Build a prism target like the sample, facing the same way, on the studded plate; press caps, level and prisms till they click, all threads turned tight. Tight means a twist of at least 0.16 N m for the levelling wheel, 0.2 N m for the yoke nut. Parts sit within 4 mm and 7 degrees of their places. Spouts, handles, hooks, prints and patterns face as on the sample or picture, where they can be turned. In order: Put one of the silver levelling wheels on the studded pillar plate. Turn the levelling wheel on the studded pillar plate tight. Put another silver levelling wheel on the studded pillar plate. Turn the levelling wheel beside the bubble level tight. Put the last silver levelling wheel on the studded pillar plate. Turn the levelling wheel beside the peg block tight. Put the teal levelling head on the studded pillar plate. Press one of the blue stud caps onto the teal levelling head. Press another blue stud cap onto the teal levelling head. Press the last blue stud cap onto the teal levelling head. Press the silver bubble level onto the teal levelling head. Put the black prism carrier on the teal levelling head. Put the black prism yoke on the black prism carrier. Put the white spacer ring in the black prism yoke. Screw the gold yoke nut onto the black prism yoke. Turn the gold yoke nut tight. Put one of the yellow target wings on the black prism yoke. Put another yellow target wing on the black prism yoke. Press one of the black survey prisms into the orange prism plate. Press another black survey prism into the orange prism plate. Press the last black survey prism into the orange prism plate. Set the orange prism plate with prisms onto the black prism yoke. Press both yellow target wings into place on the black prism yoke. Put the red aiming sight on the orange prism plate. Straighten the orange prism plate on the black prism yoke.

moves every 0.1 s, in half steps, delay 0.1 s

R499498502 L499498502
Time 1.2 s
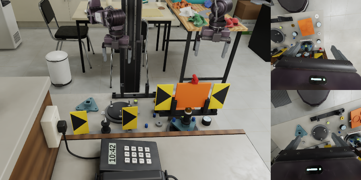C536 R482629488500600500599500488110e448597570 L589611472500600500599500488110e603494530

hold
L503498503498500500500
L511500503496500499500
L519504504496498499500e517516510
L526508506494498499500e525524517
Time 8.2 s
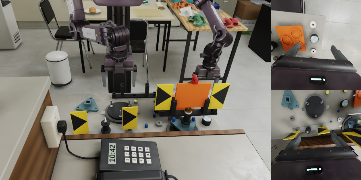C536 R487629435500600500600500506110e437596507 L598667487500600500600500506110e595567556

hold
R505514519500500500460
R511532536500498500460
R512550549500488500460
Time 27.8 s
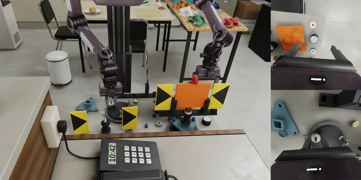C536 R474685469500600500599500512029e427598538 L598667487500600500600500506110e595567556

R498500500500598500500
R498500500500560498500
hold
hold
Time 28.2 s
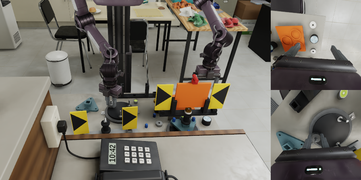C536 R474685469500600500585500448029e436597541 L598667487500600500600500506110e595567556

R498500500500498500515
hold
hold
hold
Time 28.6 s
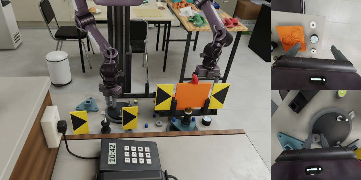C536 R474685469500600500585500447029e436597541 L598667487500600500600500506110e595567556

hold
hold
R499498502500496498500
R499498502500474498500
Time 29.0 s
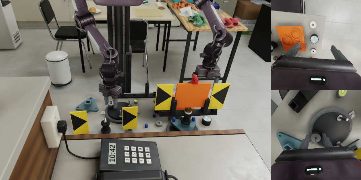C536 R474685468500600500585500448044e436597540 L598667487500600500600500506110e595567556

R499498502500450500500
R498498500500424500500
R498500500500404500500
R498500500500396498500
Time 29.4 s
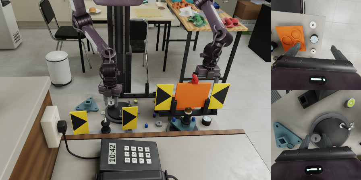C536 R474685469500600500598500482044e431598539 L598667487500600500600500506110e595567556

R499498502500396498500
R499498502500396498500
R499500502500396500500
R500500500500396500500
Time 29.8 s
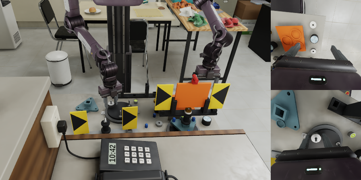C536 R474685469500600500581500559044e421598535 L598667487500600500600500506110e595567556

R498500500500398498500
R499498502500398498500
R499498502500398498500
R499500502500396500500
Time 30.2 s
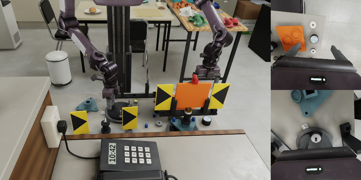C536 R474685469500600500513500599044e415598529 L598667487500600500600500506110e595567556

R498500500500396500500e482498461
R498498500500396500500
R500498502500396498500
R499498502500398498500
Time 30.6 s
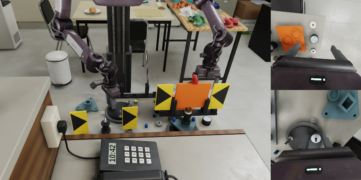C536 R474685469500600500437500577044e410597520 L598667487500600500600500506110e595568556

R499500502500398500500
R498500500500396500500
R498498500500396500500e493482444
R499498502500398500500
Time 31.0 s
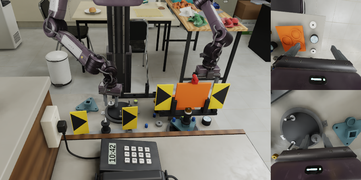C536 R474685469500600500400500507044e406594506 L598667487500600500600500506110e595567556

R499500502500398500500
R498500500500396500500
R500498502502396500500
R499498502500396500500e505476453
